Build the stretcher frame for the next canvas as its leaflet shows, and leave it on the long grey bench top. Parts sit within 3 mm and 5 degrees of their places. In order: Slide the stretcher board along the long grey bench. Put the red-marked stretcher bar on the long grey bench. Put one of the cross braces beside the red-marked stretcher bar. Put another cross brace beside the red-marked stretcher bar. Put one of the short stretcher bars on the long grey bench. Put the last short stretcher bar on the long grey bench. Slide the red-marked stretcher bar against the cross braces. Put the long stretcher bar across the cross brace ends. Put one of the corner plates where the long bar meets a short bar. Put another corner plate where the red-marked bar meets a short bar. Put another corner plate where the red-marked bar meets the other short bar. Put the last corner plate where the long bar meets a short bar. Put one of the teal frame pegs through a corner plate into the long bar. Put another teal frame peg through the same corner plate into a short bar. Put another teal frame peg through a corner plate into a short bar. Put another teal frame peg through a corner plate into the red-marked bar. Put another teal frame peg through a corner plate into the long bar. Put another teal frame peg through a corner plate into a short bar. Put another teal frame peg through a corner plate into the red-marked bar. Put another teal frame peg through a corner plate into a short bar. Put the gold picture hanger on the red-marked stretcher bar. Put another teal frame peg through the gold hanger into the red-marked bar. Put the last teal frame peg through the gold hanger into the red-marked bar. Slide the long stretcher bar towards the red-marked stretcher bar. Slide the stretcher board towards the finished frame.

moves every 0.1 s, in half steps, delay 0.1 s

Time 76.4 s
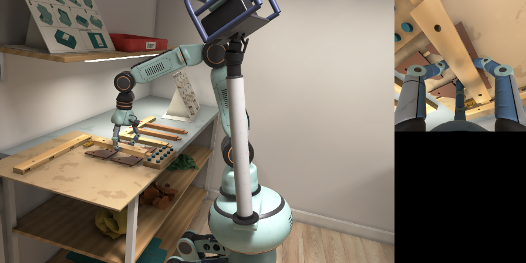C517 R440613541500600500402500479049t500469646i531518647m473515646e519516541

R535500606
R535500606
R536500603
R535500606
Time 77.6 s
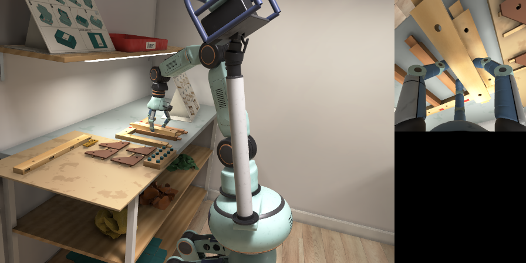C517 R464613610500600499403500477048t500469646i531518647m473513646e519518552

R535500606m505502499
R534502604503498501500
R534502604
R537500605
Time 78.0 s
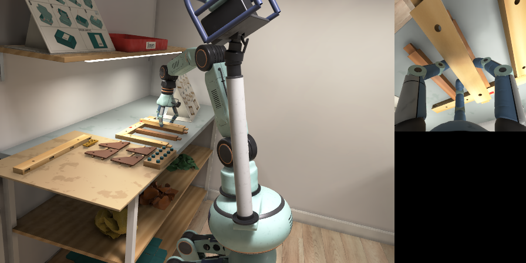C517 R472613633500600499403499476048t500470646i531518647m474514646e515523564

R536500603
R534500604
R535502606502500499500
R536502603
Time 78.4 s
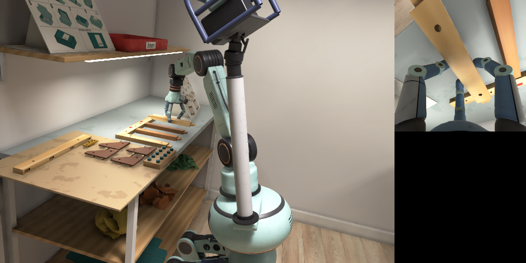C517 R480613656500600499403499475048t500470646i532518647m474514646e514530579

R533506598
R531514590
R525526573t500503499i491493497m505502499
R516536548
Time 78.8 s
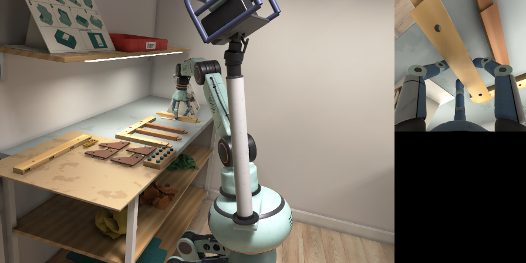C517 R487614677500600499403500475048t500470646i532518647m474514646e515543596

R509540525
R505542509i489495497m504498499
R500538500
R496528500
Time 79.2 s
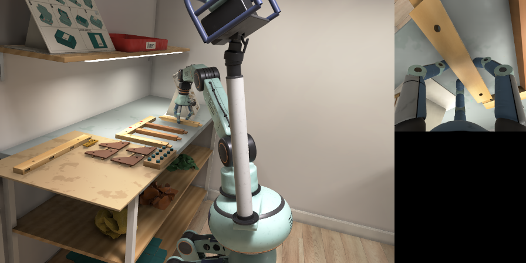C517 R490623684500600500403500476048t500470646i532518647m474514646e516549602

R494518501
R492508502i491493498m505501499
R492504502
R494504501
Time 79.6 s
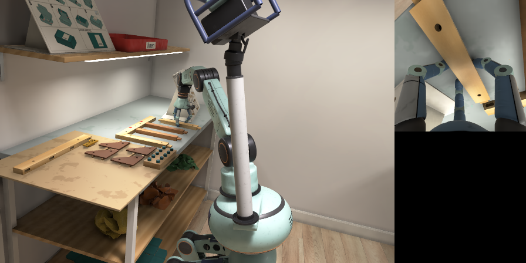C517 R489627684500600500403500475047t500470646i531518647m473512646e515551603

R496504500
Rm504504499
hold
R498504501500498500500
hold
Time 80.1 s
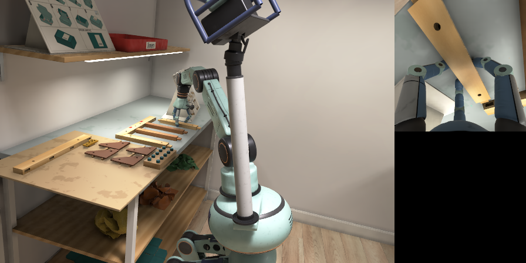C517 R488627685500600500403500475047t500470646i532517647m474512645e515551603

hold
R491502500
R484504499500498500500
R479504500500496500500i490494497m504505500
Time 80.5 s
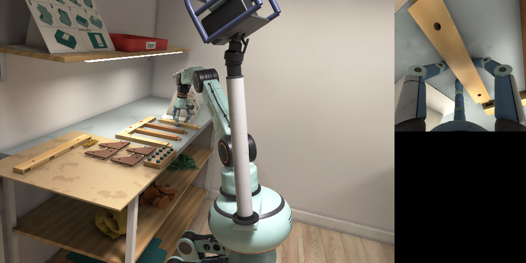C517 R487627685500600500403500475047t500470646i532517647m474512645e514552604

R479504500500496500500
R479504502
R480502504500498500500
R479502507
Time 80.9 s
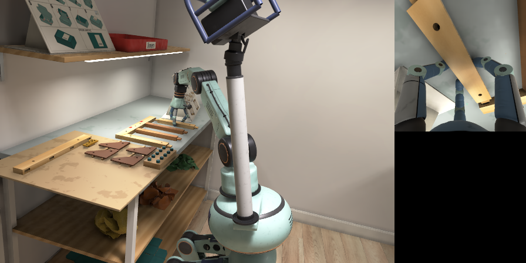C517 R483627685500600500404500473047t500470646i532517647m475513645e513554604

R476504506
R476504506
R480502504
R486502503i489496498m503500500
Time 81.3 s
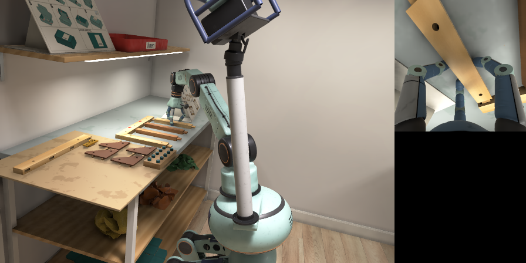C517 R479627686500600500404500472047t500470646i533516647m475513645e511558606

hold
hold
hold
R490504503500506500500
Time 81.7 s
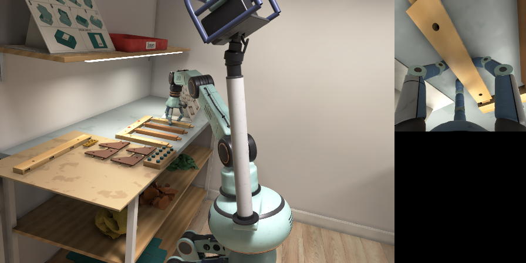C517 R477627686500600500404500472047t500470646i533516647m475513645e510559607

R484504504500510500500
R486502503500508500500
hold
hold
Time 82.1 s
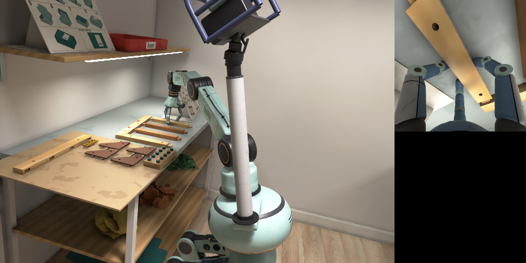C517 R475627687500600500403500476047t500470646i533516647m475512645e510562608

hold
R510504502500500500500
R522504504500496500500
R532502506500494500500
R532502506500496500500
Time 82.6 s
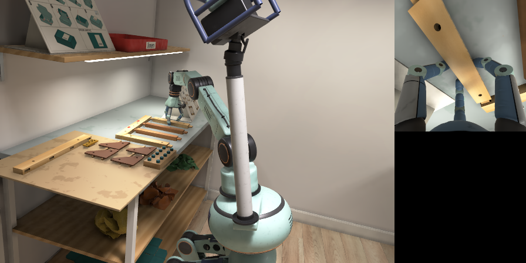C517 R477627687500600500403500475047t500471646i532518647m474513646e510561608

R515502503
R499502503t500501500i491492498m505501499
R492502502
R492502502500498500500
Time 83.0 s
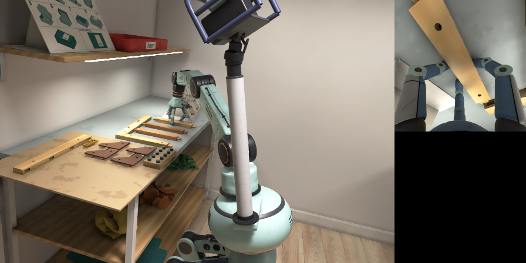C517 R481627688500600500404500473047t500471646i532518647m474512646e512559608

hold
hold
hold
R498506501500492500500
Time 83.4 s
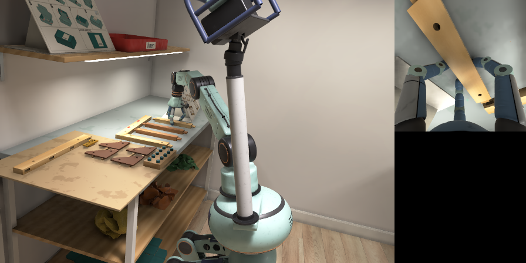C517 R480627689500600500404500473047t500470646i532517647m475512646e512560608

R496508502500486500500
R494508501500490500500
R489508501m505504499
R490508503m505505499
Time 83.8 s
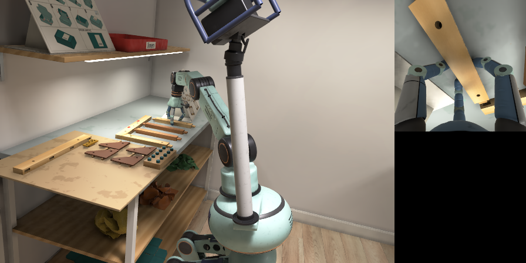C517 R479627689500600499406500466046t500470646i532516647m474510645e512561609

R492506502m505506500
Ri489496498
Rm504505500
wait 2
R493506499
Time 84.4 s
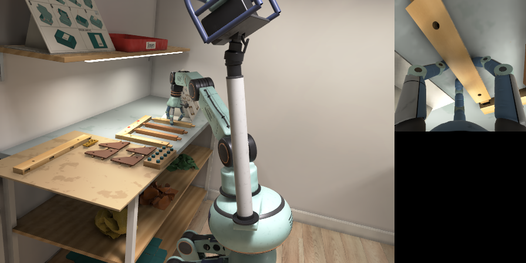C517 R479627689500600499406500466046t500470646i533515647m475511645e511563609

R488506499502502499500
R485504501
R481504503
R478504505
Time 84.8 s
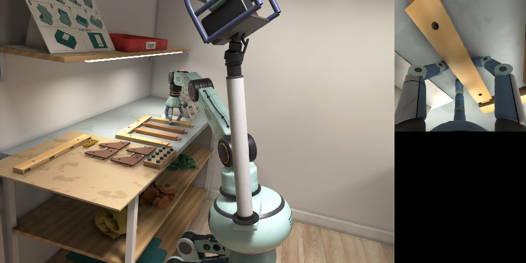C517 R476627689500600500406500467046t500470646i533515647m476512645e510564609

R473504505
R473504505i488497497m502501499
R478504505
hold
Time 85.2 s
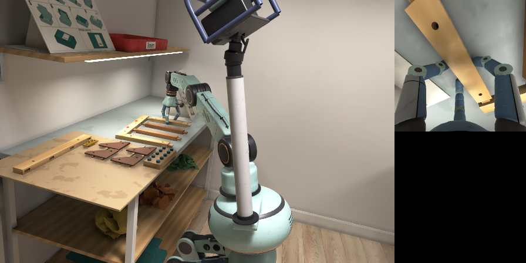C517 R472627690500600500406500467046t500470646i533515647m475511645e509570611

hold
R498504501
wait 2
R506504499i490496498m504503500
R514504497500502500500
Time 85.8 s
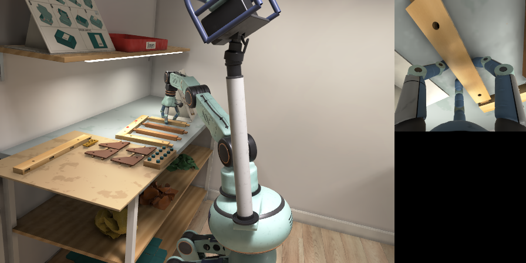C517 R471627690500600500406500467046t500470646i532516646m475511645e508572612

R520504494500506500500
R522502491500508500500i492493498m505502499
R521502489500506500500
R519502490502506499500
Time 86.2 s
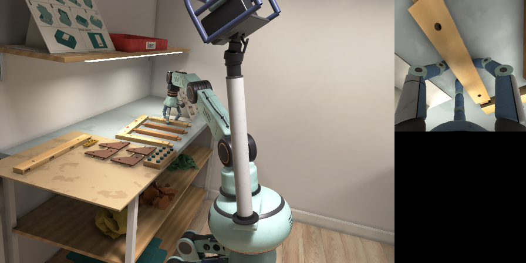C517 R474627689500600500405500470047t500471646i531518646m474512645e509565610

R515502494
R512502496500504500500
Ri492492498m506503499
R504502498
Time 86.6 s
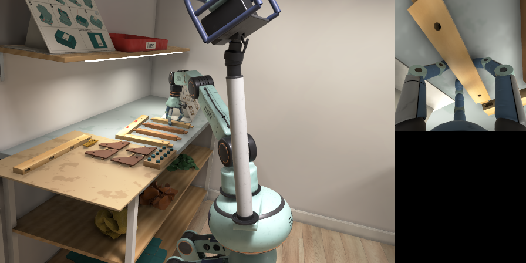C517 R478627687500600500404500473047t500471646i532517647m474512645e511560607

hold
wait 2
Rt500501500i496496500m503501500
Rt500501500i499500500m499500500
Rt500498500i502501500m498501500
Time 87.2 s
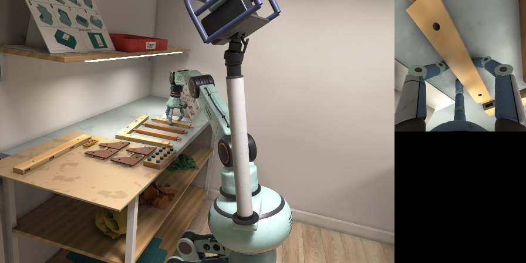C517 R478627687500600500404499474047t500470646i533517647m475512645e511559607

Rt500495500i503502500m496503500
Rt500489500i508505500m490507500
Rt500488500i508506500m489509501
Ri508507500m493506501
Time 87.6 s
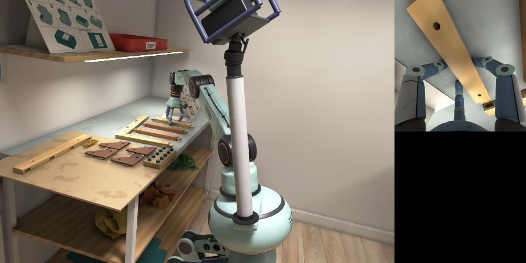C517 R478627687500600500404500474056t500465646i535518646m470515646e511559607

Rt500497500i507506500
Rt500501500
Rm499503501
Ri501501501
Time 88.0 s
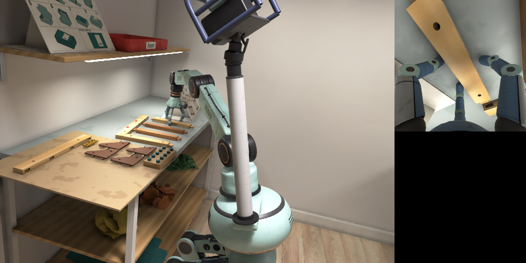C517 R478627687500600500404500473072t500457646i542525646m464519646e511559607

Ri499500501
Ri497498500
R500492500t500499500i496498500m499501500
R499474503i496497500
R496456500500504500500i496497500
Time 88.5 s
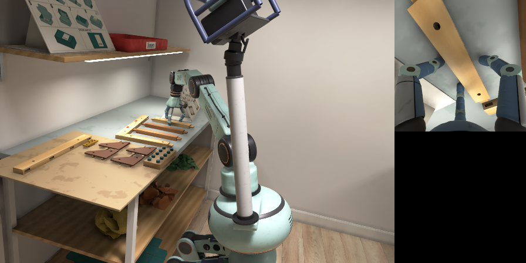C517 R478626687500600500404500473072t500458646i541524647m463522647e511559607

R492446493499512498500t500503500m503498499
R484450486499524498500t500506500i493496499m508495499
R475464482500536500500t500499500i499499500m499500500
R466478477500548500500
